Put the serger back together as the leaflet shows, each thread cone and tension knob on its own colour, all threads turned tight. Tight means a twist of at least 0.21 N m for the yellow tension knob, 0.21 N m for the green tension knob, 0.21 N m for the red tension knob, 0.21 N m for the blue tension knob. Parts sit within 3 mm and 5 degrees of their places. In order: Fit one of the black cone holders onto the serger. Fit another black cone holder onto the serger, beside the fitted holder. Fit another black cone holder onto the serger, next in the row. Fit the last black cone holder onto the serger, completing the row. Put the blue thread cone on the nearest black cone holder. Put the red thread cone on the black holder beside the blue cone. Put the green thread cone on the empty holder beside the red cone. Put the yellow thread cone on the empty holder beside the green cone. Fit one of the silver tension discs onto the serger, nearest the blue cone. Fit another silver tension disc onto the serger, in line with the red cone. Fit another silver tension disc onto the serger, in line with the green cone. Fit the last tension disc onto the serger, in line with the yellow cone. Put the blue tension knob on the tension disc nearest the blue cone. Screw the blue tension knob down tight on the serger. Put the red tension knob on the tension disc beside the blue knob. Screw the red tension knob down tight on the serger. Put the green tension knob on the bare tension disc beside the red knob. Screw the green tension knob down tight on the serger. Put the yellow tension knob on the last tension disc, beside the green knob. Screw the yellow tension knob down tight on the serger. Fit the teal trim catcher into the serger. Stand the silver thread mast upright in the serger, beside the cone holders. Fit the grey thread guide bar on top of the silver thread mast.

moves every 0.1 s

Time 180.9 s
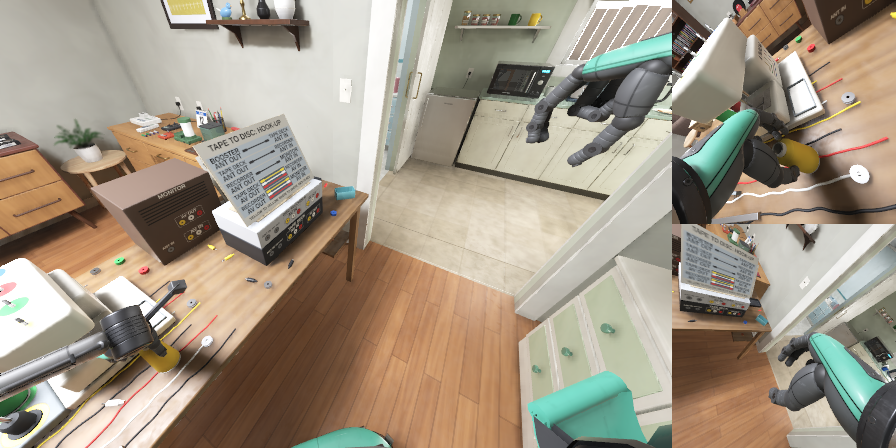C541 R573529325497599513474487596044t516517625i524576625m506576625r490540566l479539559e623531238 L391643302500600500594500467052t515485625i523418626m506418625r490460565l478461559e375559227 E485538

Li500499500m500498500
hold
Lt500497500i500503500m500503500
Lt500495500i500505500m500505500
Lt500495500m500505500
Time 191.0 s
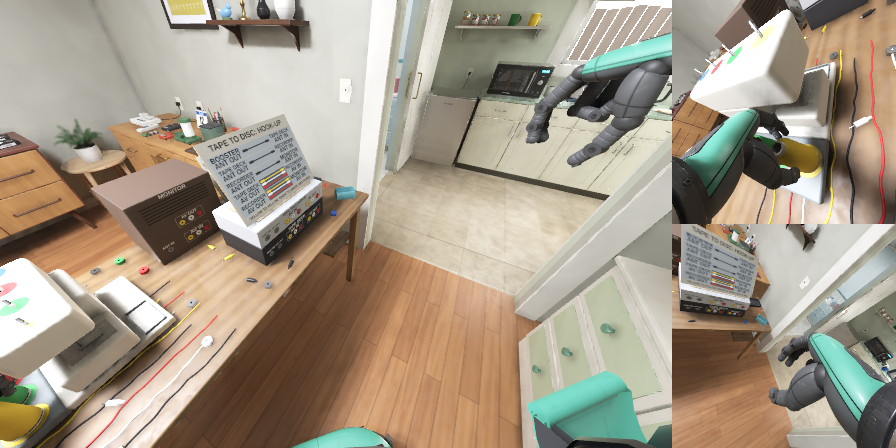C541 R573529325497599513474487596044t516517625i524576625m506576625r490540566l479539559e623531238 L339635269500600501514501401054t515488624i523419625m507419625r490460561l478460555e375539187 E485538

Lr500500502
L500499500r500500502
L500493500r500500502l500500502
L500487499r500500502
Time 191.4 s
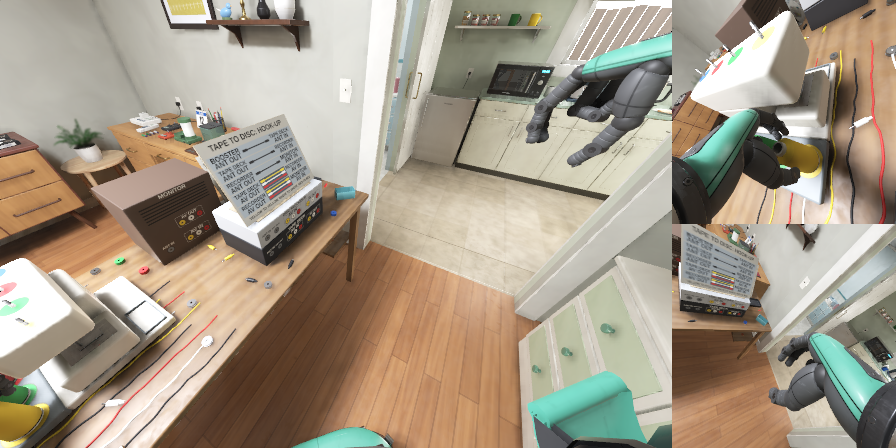C541 R573529325497599513474487596044t516517625i524576625m506576625r490540566l479539559e623531238 L339634269500600501514501401054t515488624i523419625m507419625r490460564l478461558e376538186 E485538

L500478499r500500502
L500473499r500500502
L500476500
L501482500e503501493
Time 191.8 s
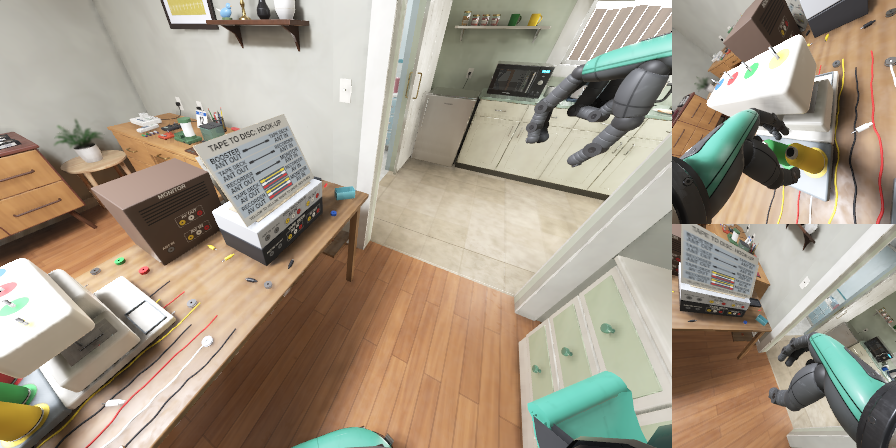C541 R573529325497599513474487596044t516517625i524576625m506576625r490540566l479539559e623531238 L339624269500600501514501401054t515488624i523419625m507419625r490460566l478461559e377536182 E485538

L500490500
hold
hold
E502501
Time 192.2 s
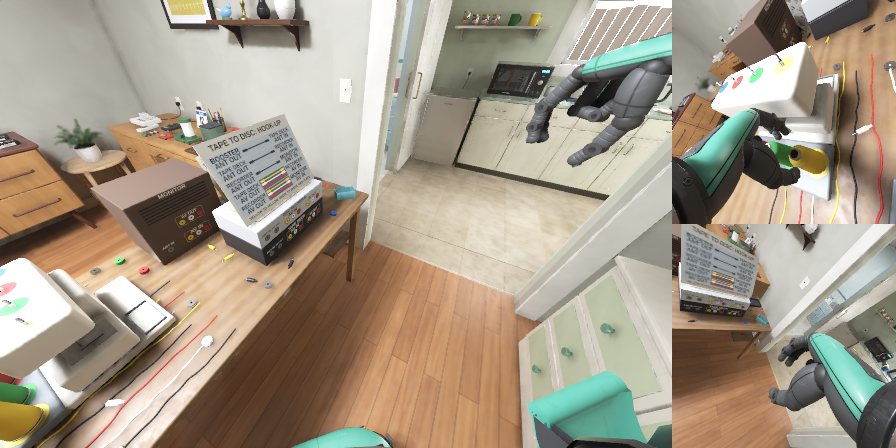C541 R573529325497599513474487596044t516517625i524576625m506576625r490540566l479539559e623531238 L339622269500600501514501401054t515488624i523419625m507419625r490460566l478461559e378537181 E485538

E519505
E549514
E582523
E606530
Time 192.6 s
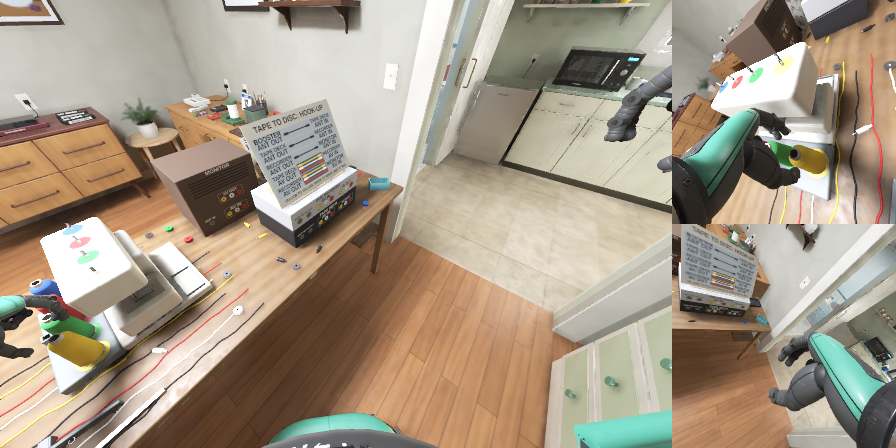C544 R587528312499599513489487598044t516517625i524576625m506576625r490540566l479539559e623530219 L348621294501600501498501400054t515488624i523419625m507419625r490460566l478461559e372536200 E494541

E611531
E595527
E563518
hold
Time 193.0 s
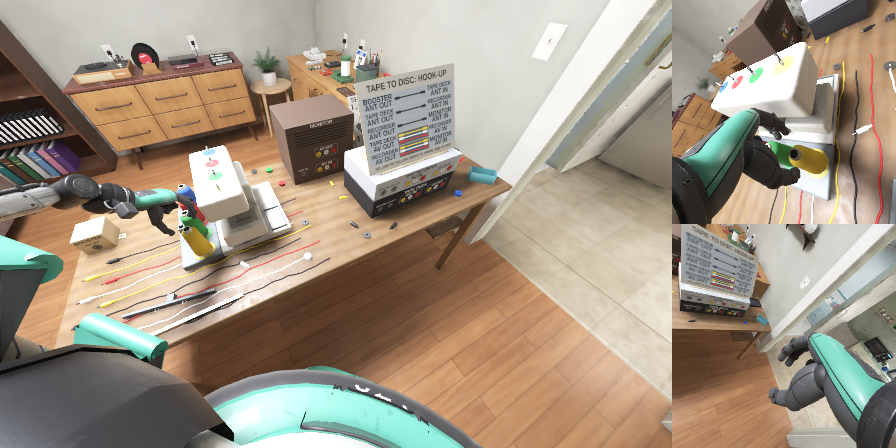C551 R614525268504599513531487594044t516517625i524576625m506576625r490540566l479539559e608528168 L390618352501600500456501410054t515488624i523419625m507419625r490460566l478461559e372533257 E519548

hold
hold
hold
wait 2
L500491500t500498500i500502500m500502500
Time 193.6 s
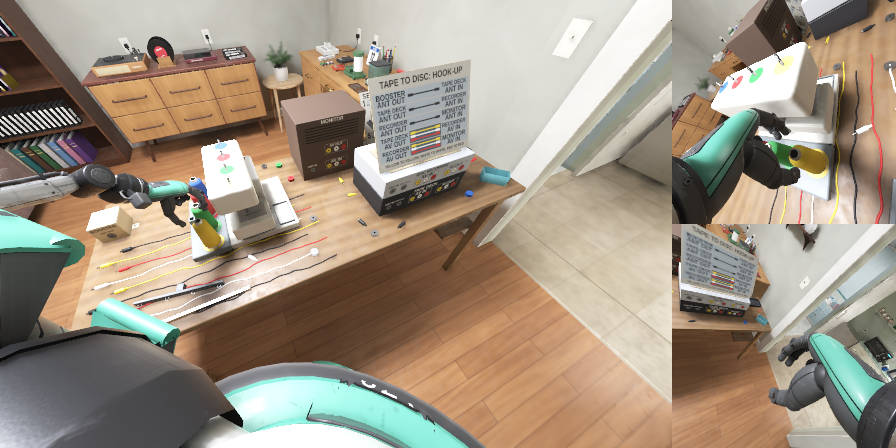C551 R615525265505599512534487593044t516517625i524576625m506576625r490540566l479539559e606527165 L393618355501600500454501411054t515488624i523419625m507419625r490460566l478461559e373533260 E520548

L500480500t500495500i500505500m500505500
L501467499
L502457498i500501500m500501500
L506450495500498499500t500491499i500504500m500503500r500500498l501500499
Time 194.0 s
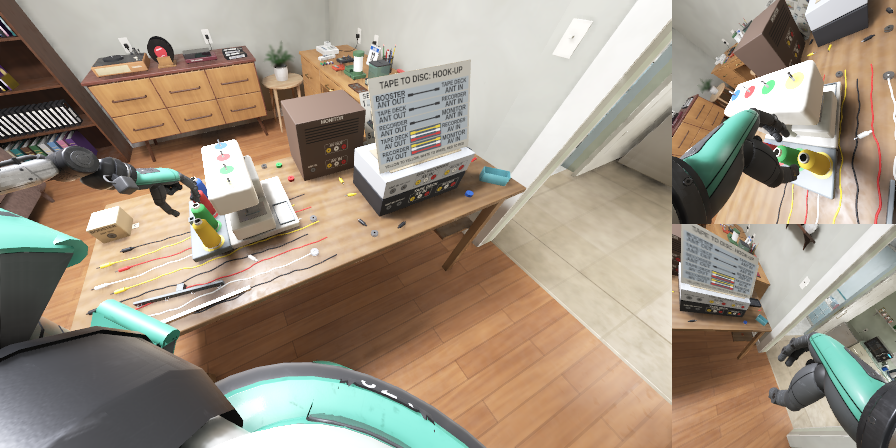C551 R615525265505599512534487593044t516517625i524576625m506576625r490540566l479539559e606527165 L393605355501600501454501411045t515483624i523423625m506423625r490460566l478461559e372531255 E520548

L512450491500495499500t500499500i500501500m500501500r500499500l501500500
L521460485499491500500t500492499i500505500m500505500r500500499l500500499
L529471480499487500500t500503500i500499500m500499500r500500501l500500501e501490478
L536484475499485500500m500499500e502491479
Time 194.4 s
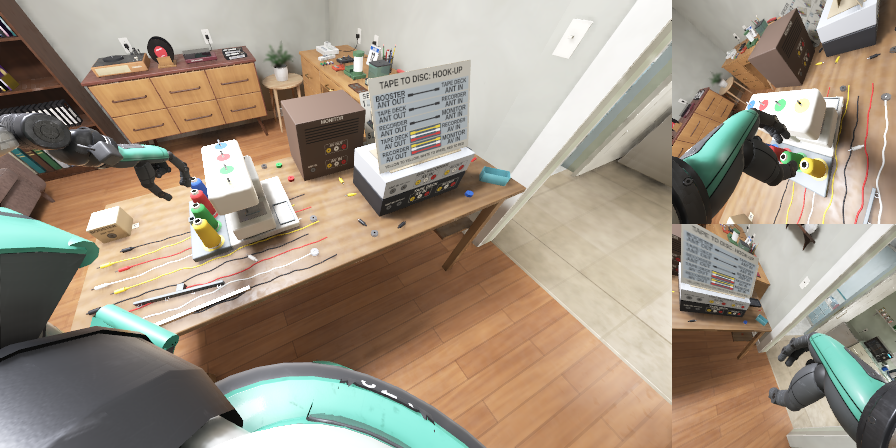C551 R615525265505599512534487593044t516517625i524576625m506576625r490540566l479539559e606527165 L401588349501600501465501406036t515477624i523427625m506426625r490460565l479461559e372527246 E520548

L538493474500484500500e502492482
L532499479500486500500
L522500486500490500500
L511501493499495500500
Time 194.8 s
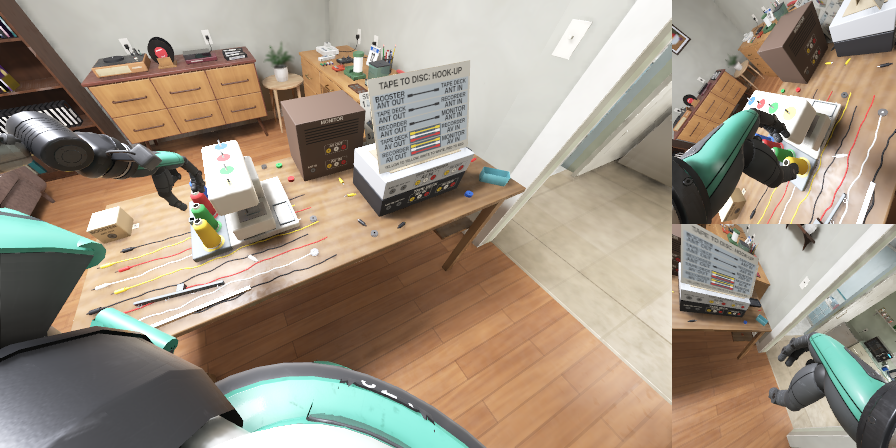C551 R615526265505599513534487593044t516517625i524576625m506576625r490540566l479539559e606527165 L415587340500600501484501401042t515482624i523424625m506424625r490460566l479461560e373524241 E520548

hold
L500500500
hold
hold
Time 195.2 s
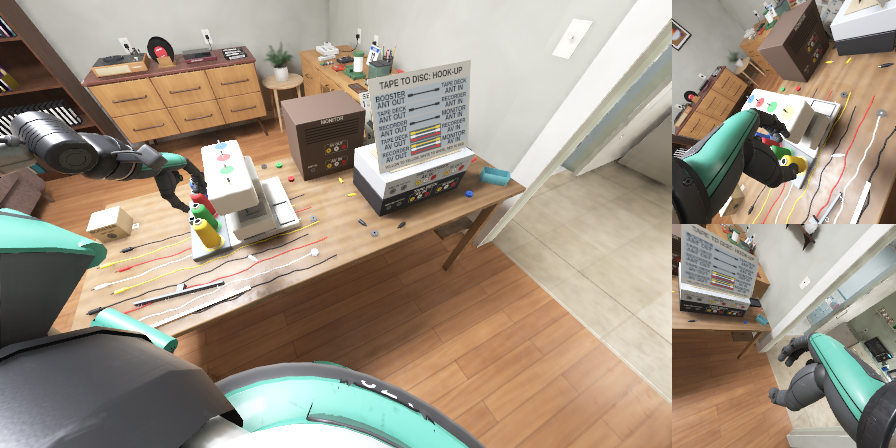C551 R615525265505599512534487593044t516517625i524576625m506576625r490540566l479539559e606527165 L416587339500600500485501401042t515482624i523424625m506424625r490460566l479461560e373524241 E520548

B500500490
B501501473
B501502455
B502502444
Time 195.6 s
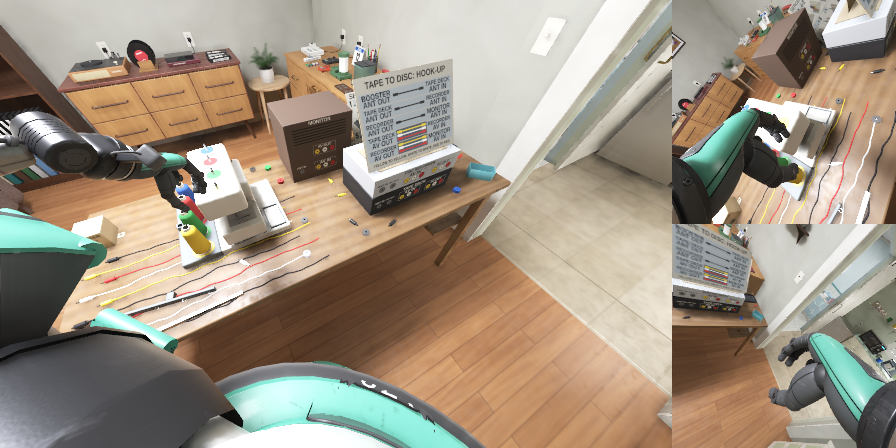C551 R615526265505599512534487593044t516517625i524576625m506576625r490540566l479539559e604527163 L415586340500600501485501401042t515482624i523424625m506424625r490460566l479461560e373524244 E520548

B502502438
B502502440
B501502449
B501501465
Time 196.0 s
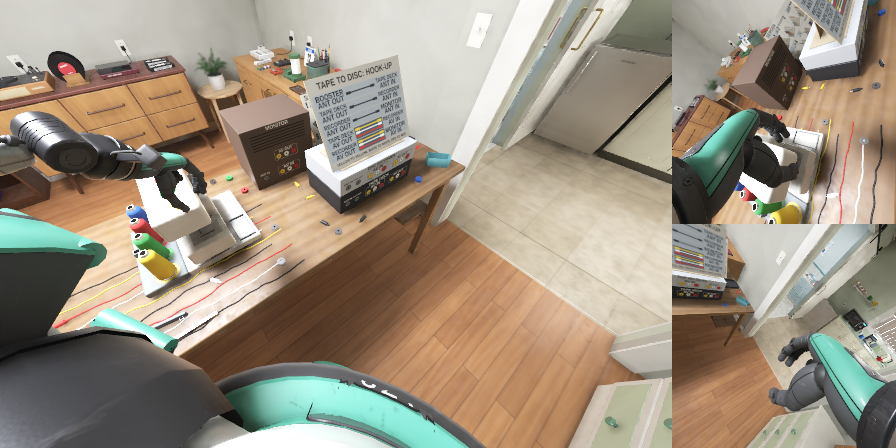C551 R615525265505599513534487593044t516517625i524576625m506576625r490540566l479539559e606527165 L415587339500600500485500401042t515482624i523424625m506424625r490460566l479461560e373524241 E520548

B500501484
hold
hold
hold
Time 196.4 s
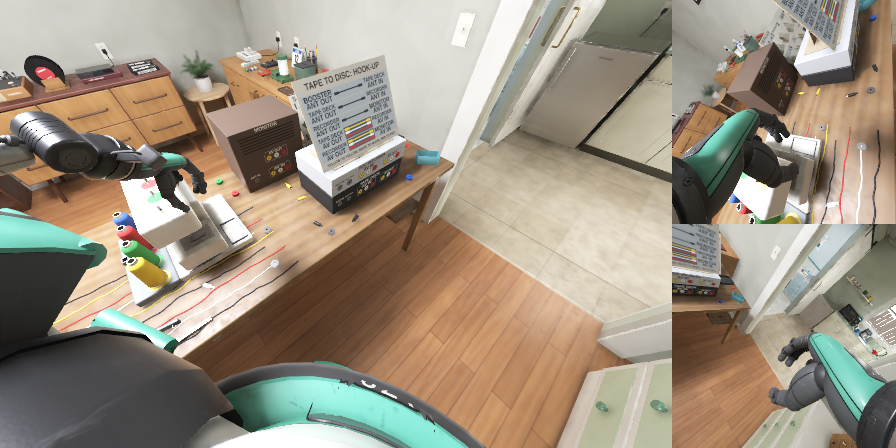C551 R615525265505599513534487593044t516517625i524576625m506576625r490540566l479539559e606527165 L415587340500600500485500401042t515482624i523424625m506424625r490460566l479461560e373524241 E520548

hold
L502507504500499500500
L504516509500497500500
L508528516500496500500
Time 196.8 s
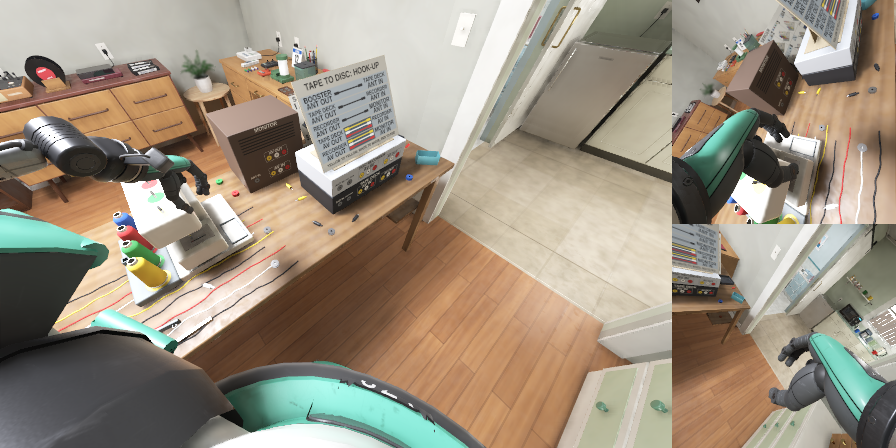C551 R615525265505599513534487593044t516517625i524576625m506576625r490540566l479539559e606527165 L416590341500600500487500401042t515482624i523424625m506424625r490460566l479461560e373524244 E520548

L510537522500494500500
L512544525500493500500
L513547527500493500500
L514546528501492501500
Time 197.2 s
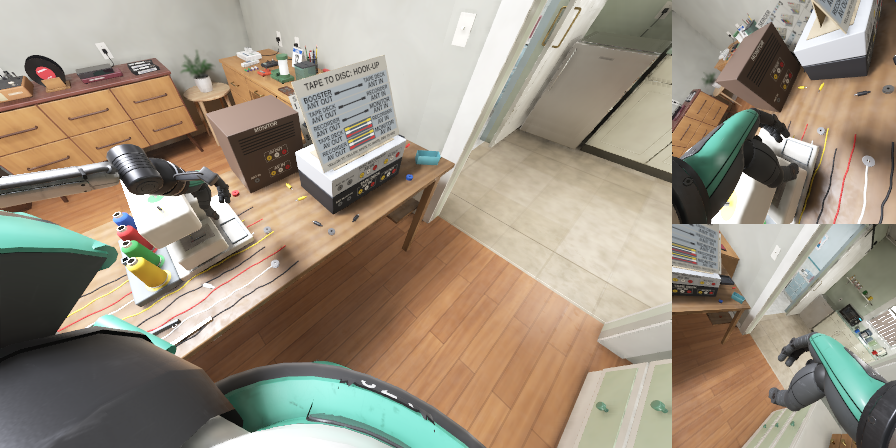C551 R615525265505599513534487593044t516517625i524576625m506576625r490540566l479539559e606527165 L421607351501600499496499400042t515482624i523424625m506424625r490460566l479461560e373529262 E520548

L515544530501491501500
L516542533501491500500
L517540535501490500500
L517539534501490500500
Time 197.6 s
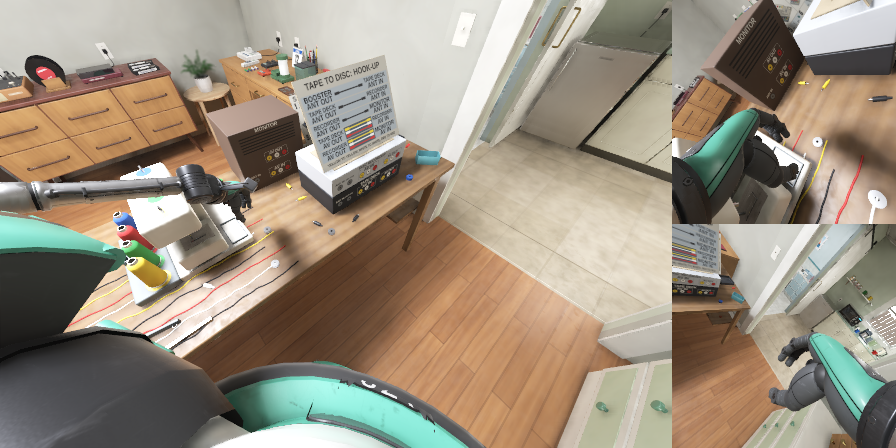C551 R615525265505599513534487593044t516517625i524576625m506576625r490540566l479539559e606527165 L426623362500600500507500400042t515482624i523424625m506424625r490460566l479461560e380537283 E520548

L516540530500491501500
L511542521500494501500e527519534
L506542513501496500500
L503534506
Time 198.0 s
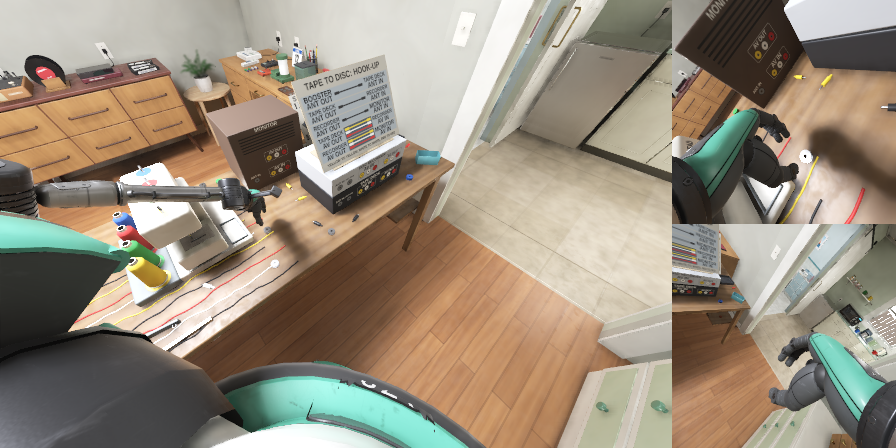C551 R615525265505599512534487593044t516517625i524576625m506576625r490540566l479539559e606527165 L432643374500600499518499402043t515482624i523424625m506424625r490460566l479461560e391545297 E520548

L501525501
L499512500
L500504500
hold
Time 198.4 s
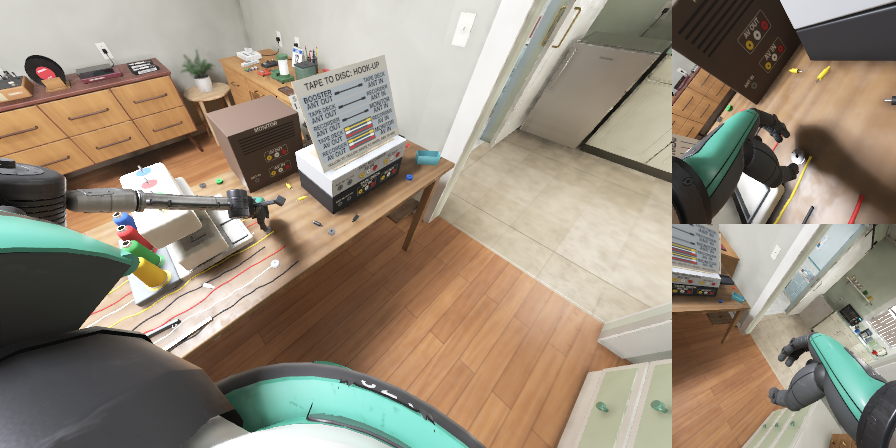C551 R615525265505599513534487593044t516517625i524576625m506576625r490540566l479539559e606527165 L432650374500600500519500402042t515482624i523424625m506424625r490460566l479461560e394549299 E520548

hold
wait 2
L500499501
hold
hold
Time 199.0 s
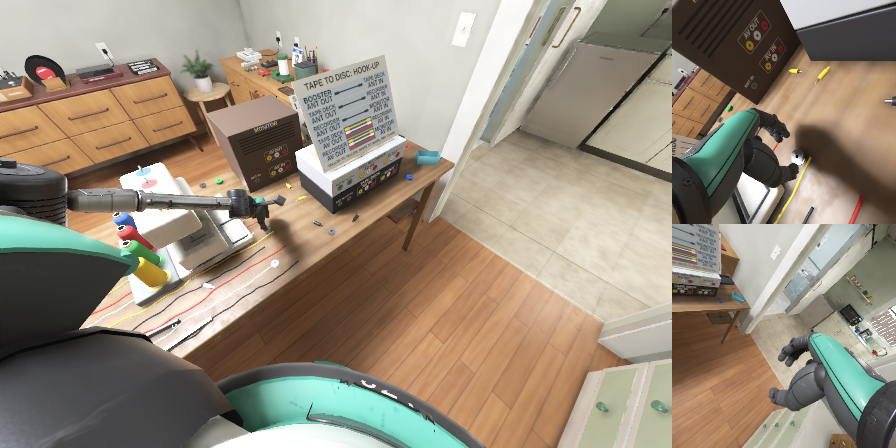C551 R615525265505599512534487593044t516517625i524576625m506576625r490540566l479539559e606527165 L432650374500600500519500402042t515482624i523424625m506424625r490460566l479461560e394549299 E520548

hold
L500504500
L500509499
L501514498
L501516498t500498500i500503500m500502500
